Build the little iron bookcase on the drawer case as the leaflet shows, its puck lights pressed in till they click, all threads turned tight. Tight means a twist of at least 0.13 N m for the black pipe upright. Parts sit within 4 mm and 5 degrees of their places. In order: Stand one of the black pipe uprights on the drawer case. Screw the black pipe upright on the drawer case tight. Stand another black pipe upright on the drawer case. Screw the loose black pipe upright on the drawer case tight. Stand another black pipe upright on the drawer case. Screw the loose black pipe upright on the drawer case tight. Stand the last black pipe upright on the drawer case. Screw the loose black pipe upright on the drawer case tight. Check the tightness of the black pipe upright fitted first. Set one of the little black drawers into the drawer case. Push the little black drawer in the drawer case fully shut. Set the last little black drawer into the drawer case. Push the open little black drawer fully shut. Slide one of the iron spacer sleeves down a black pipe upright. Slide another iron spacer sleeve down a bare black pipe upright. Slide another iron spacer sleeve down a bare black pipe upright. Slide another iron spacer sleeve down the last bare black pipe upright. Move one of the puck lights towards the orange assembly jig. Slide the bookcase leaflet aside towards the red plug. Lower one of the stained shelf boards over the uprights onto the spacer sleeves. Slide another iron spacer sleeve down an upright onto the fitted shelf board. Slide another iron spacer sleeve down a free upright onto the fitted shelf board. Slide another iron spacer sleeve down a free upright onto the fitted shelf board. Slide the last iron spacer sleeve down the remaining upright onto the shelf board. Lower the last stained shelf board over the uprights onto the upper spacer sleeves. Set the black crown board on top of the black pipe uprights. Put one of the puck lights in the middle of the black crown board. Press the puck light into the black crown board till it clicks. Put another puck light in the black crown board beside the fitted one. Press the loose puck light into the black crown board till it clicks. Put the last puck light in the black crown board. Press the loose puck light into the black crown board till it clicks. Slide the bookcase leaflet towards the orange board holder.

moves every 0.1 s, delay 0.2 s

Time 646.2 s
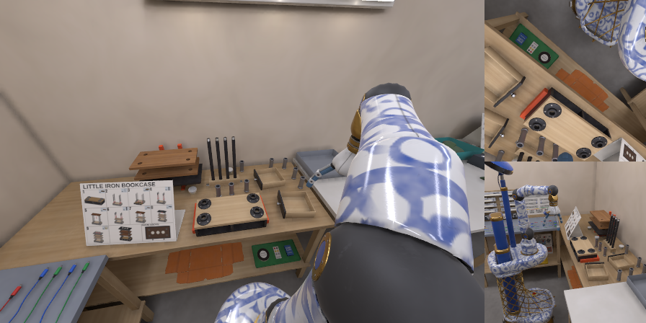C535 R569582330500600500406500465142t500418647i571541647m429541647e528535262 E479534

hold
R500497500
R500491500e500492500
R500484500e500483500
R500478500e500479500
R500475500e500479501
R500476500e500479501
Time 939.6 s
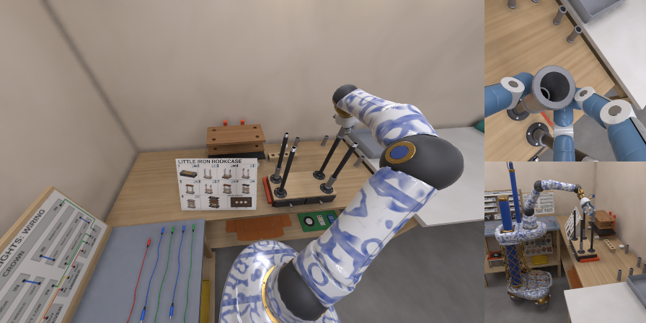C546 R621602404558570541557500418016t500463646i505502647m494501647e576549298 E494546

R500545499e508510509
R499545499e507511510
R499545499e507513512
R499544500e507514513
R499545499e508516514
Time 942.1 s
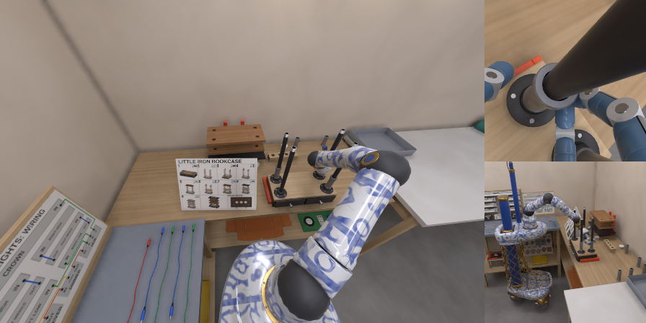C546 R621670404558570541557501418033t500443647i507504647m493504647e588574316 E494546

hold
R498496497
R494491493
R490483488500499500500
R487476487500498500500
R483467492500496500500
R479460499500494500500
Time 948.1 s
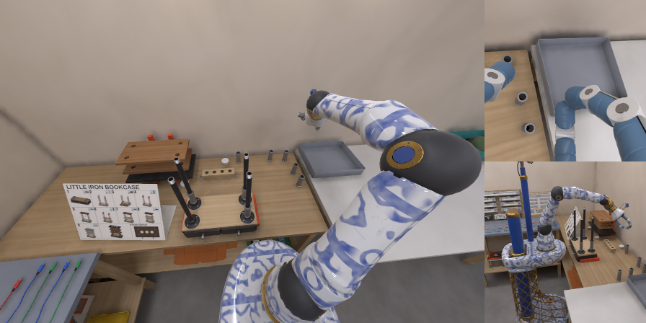C546 R586598412538566565586500449033t500444647i507504647m493504647e568542291 E494546

hold
R498507502500499500500
R494516505501498500500
R484526512501495499500
R473533517501492499500
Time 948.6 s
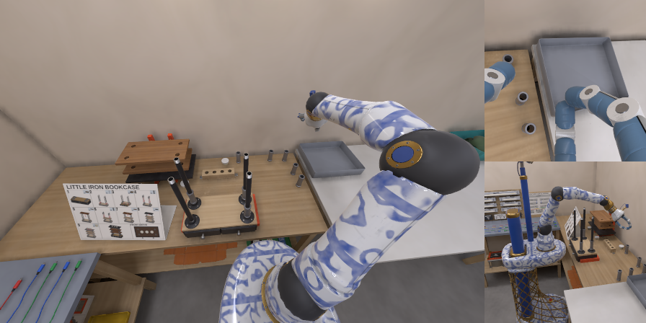C546 R585600412538566565586500450033t500444647i507504647m493504647e568542292 E494546

R468538519502491500500
R468538518502491500500
R468537517502490499500
R468537517502490499500e505518525
R467536516501490500500e507521525
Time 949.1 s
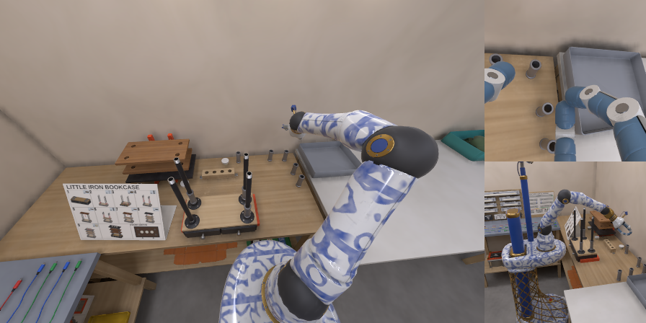C546 R570619422529563572593500463033t500444647i507504647m493504647e568547302 E494546

R468535515501490500500e505522525
R468534514502491500500e504523524
R468534513502491500500e505525524
R468533512502490500500
R469531511502490500500
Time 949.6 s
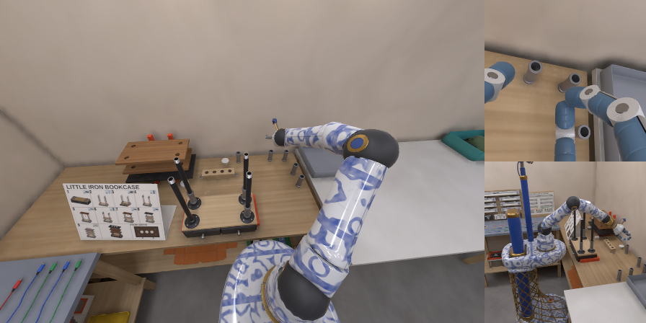C546 R552639430516562577598500480033t500444647i507504647m493504647e571558316 E494546

R468531511502490500500
R469530510502491500500
R469530509502491500500
R470529509502491500500
R471528509502491501500e500532517
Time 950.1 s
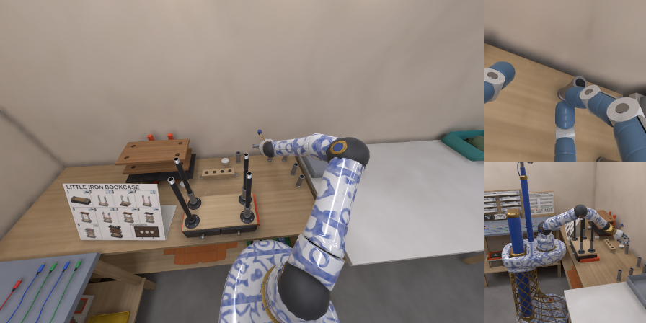C546 R534656436502559580600500497033t500444647i507504647m493504647e571573328 E494546

R469529508502491501500e499534516
R469529508502491500500e496534515
R469528508502491500500
R469528508502490501500
R472526508502491501500
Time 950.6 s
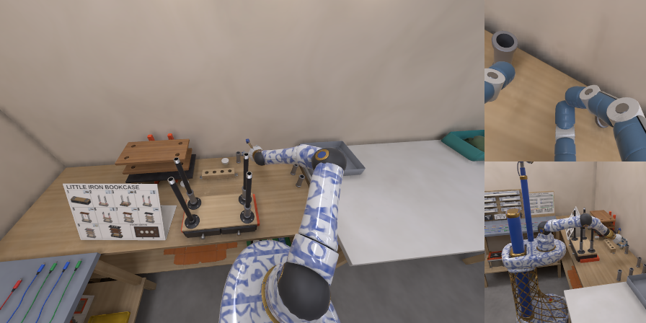C546 R517672441489557581599500514033t500444647i507504647m493504647e569590338 E494546

R477521506501493500500
R485514504501495500500
R492507502
hold
hold
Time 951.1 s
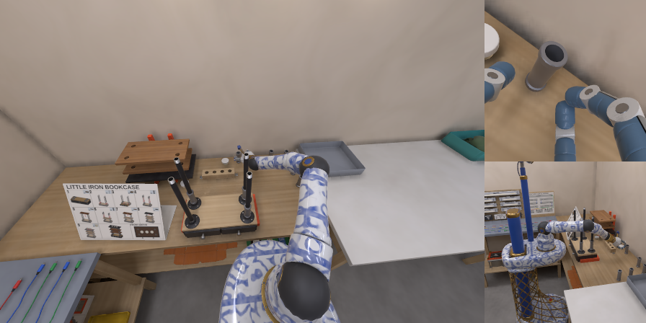C546 R505684444478556580596500526033t500444647i507504647m493504647e564603343 E494546

hold
hold
R499503505
R498507510
R496512515
R496516519
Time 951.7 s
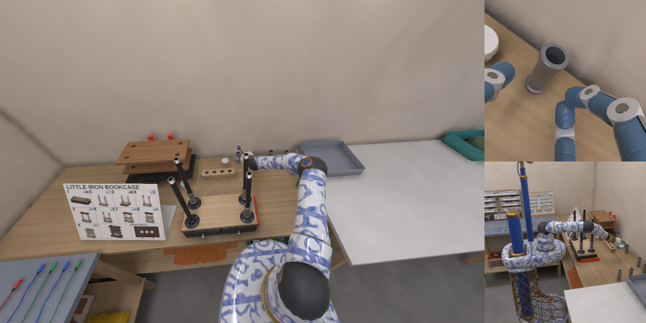C546 R504685446478555580596500526033t500444647i507504647m493504647e563605344 E494546

R494517520
R493515517
R494510511
R495504506
R497501502
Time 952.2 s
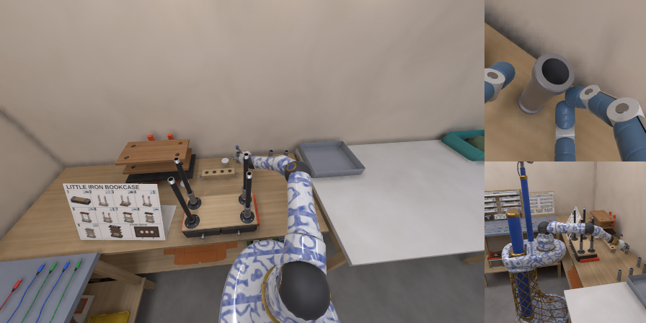C546 R501693455478556580596500527033t500444647i507504647m493504647e553614347 E494546

hold
hold
Rt500504500i497498499m503498499
Rt500506500i496498499m504498499
R500500500i496498500
Rt500505500
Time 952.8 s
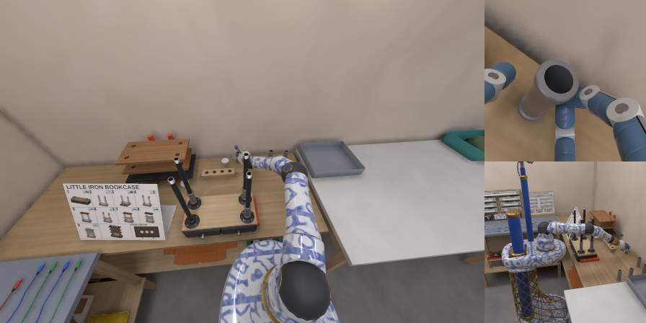C546 R500693456478555580596500526030t500446647i507504647m493503647e550616347 E494546

Rt500505500m503499499
Rt500505500
Rt500505500
Rt500505500
Rt500505500
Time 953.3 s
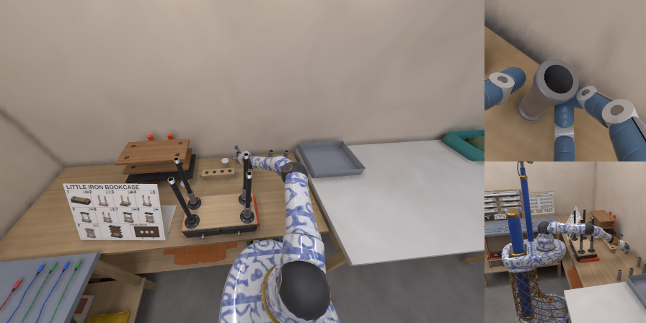C546 R500694456478555580596500526024t500454647i506503648m493503648e550616347 E494546

Rt500505500
Rt500505500
Rt500505500
Rt500501500i495498498m504499498
Rt500506498i488494493m511495494
Rt500512496i482490487m518491488
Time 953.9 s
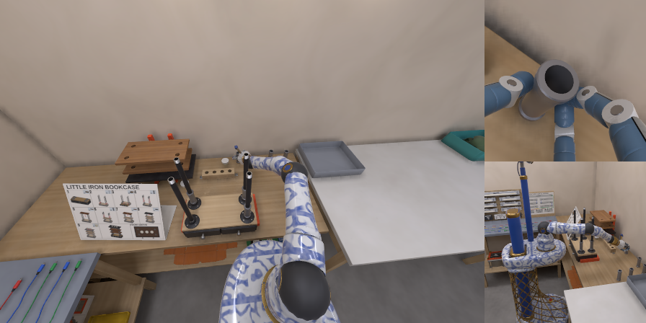C546 R500694456478555580596500527019t500462647i506503648m493503648e550616347 E494546

Rt500516495i478488483m522489484
Ri479488484m521490485
R500499499i478488485
R500493499
R500486500
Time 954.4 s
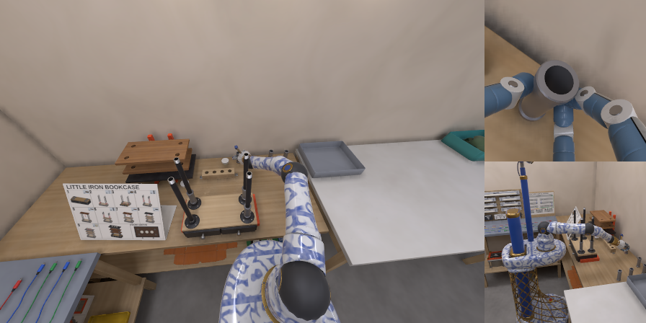C546 R500694456478555580596500527016t500463646i505502647m494501647e550616347 E494546

R500475500
R499465500500501500500
R499456500500504500500e495463497
R498451501499506500500e491459494
R498447501499507500500e484456493
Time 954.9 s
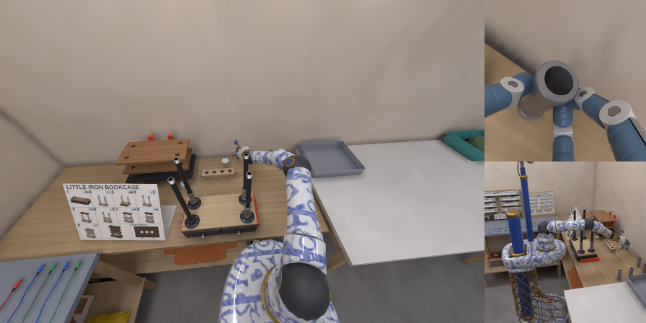C546 R500681456479555581597500525016t500463646i504502647m494501647e550607347 E494546

R497447500499507500500e482458491
R495447498500508500500
R494447494500508500500
R491450487499508500500
R488452481499507500500
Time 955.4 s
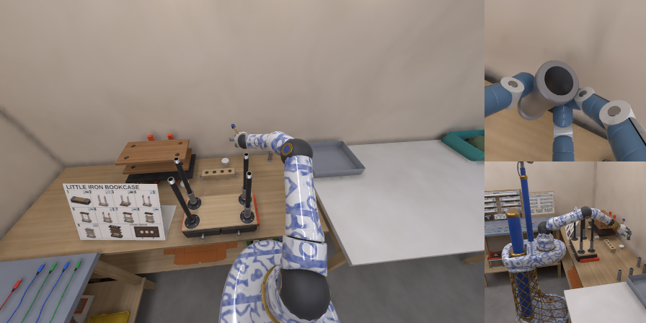C546 R498653456490555583599500512016t500463646i504502647m494501647e544585342 E494546

R484456474499506500500
R482460469499506500500
R481465464500506499500
R480469461500505499500
R479471460499504500500
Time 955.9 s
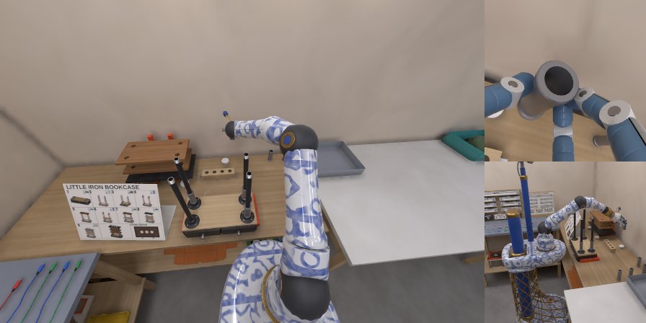C546 R491630443499556583600501500016t500463646i504502647m494501647e538566332 E494546

R479472459499504500500
R479472458500505500500
R479472459500505500500e492481478
R479472459499504500500
R480473460499504500500
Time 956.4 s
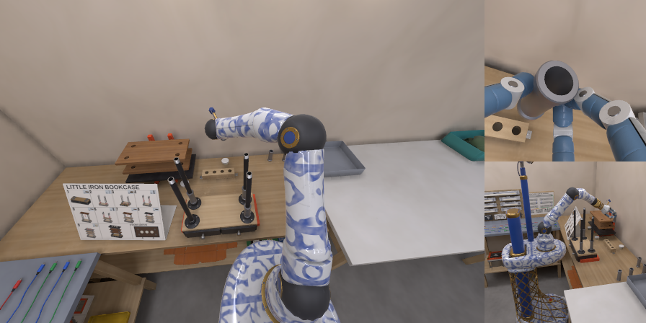C546 R480615421506556583600500493016t500463646i504502647m494501647e533551319 E494546

R479473459499505500500
R478472459499505500500
R479472460500504500500
R480472459500504499500
R479472459499505499500
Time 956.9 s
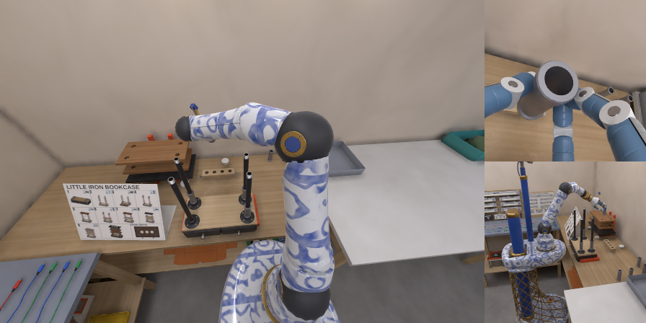C546 R469600398512557581599501485016t500463646i504502647m494501647e528543307 E494546

R478472460499505500500
R479473460500504500500
R481475461500504500500
R488485475500503500500
hold
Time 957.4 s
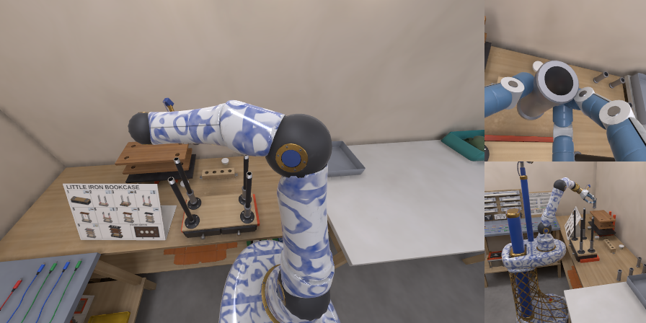C546 R458586376518557580598500478016t500463646i504502647m494501647e522539297 E494546

R500499500
hold
hold
hold
R493495481500503500500
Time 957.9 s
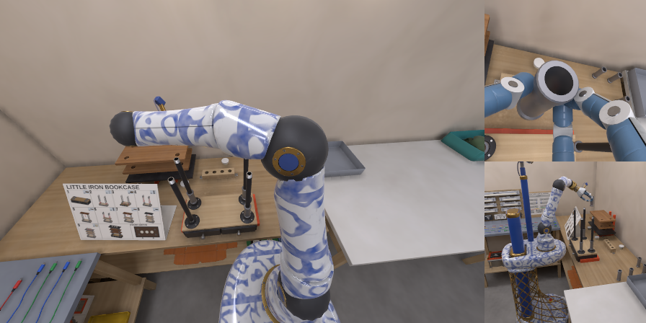C546 R456583372520557580597500476016t500463646i504502647m494501647e520539296 E494546

R486490462500505500500
R483493453500506500500
R487501454500506500500
R490508457500506500500
R492511460500507500500e484506502
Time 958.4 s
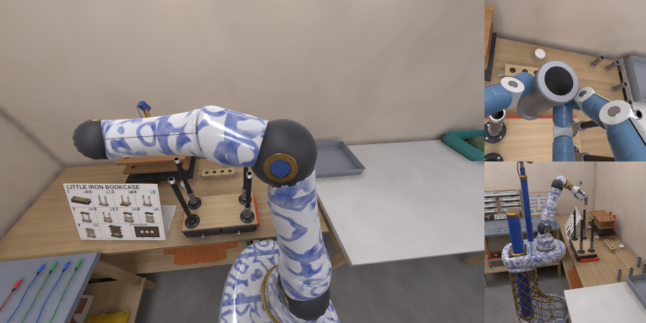C546 R451581357525557578595500470016t500463646i504502647m494501647e516539294 E494546

R495511469500506500500
R497509480
R499505489499502500500
hold
hold
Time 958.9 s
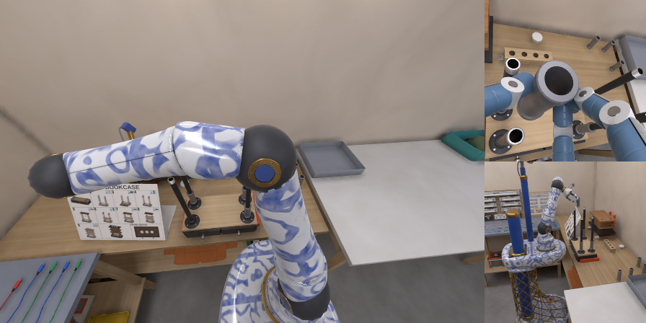C546 R448587340531557576592501462016t500463646i504502647m494501647e509541293 E494546

hold
R495501491500500499500
R490503483500500498500e488504496
R490505483500500498500e487503493
R493506488e491502495
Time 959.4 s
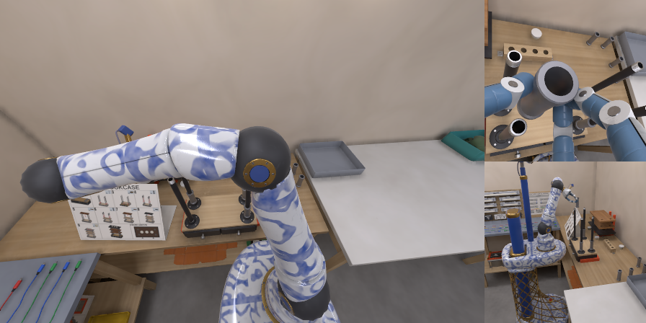C546 R446587337532558575592499461016t500463646i504502647m494501647e507541293 E494546

R497505494
R499504498
R500504500
R501504500
R501505500
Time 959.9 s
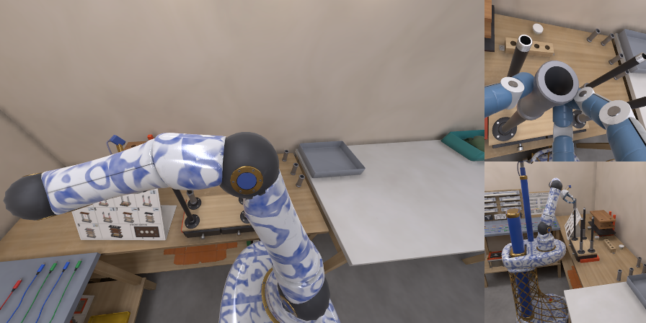C546 R443590333533557575592498461016t500463646i504502647m494501647e503543291 E494546

R500505500
R500503500
hold
hold
hold
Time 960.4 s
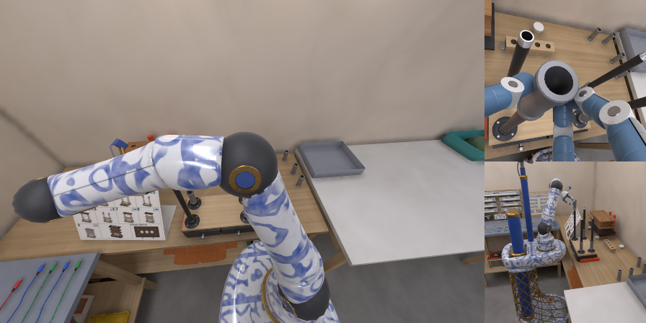C546 R444593333533557575592498461016t500463646i504502647m494501647e503543292 E494546

hold
R500513499
R500527499
R500537500
R500542500
R500545500
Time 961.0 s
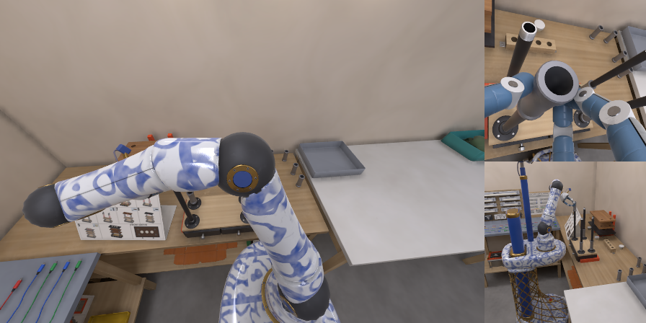C546 R444599333533557575592498461016t500463646i504502647m494501647e501544293 E494546

R500545500
R500546500
R500545500
R500544500e484519514
R500544500e484521514
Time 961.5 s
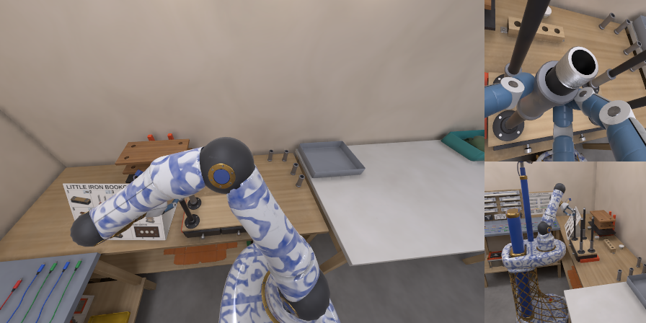C546 R444623333534557575592498461016t500463646i504502648m494501647e494551299 E494546

R500545500e483522512
R500545500
R500545500
R501544500
R500541499
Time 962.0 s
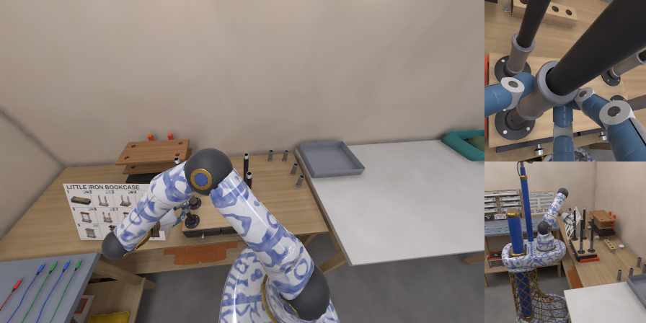C546 R443649333534557575592498460016t500463646i504502648m494501647e484563305 E494546

R500536499
R500525500
R500514500
R501507500
hold
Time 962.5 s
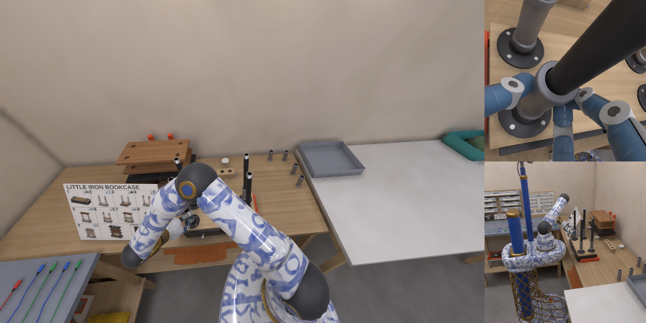C546 R444669333534557575592498460016t500463646i504502648m494501647e476576308 E494546

R500502500m521490486
hold
R500502500t500493500i496499497m503500498
Rt500485501i503503500m498503500
Rt500485501i503503500
Rt500484500i501502499
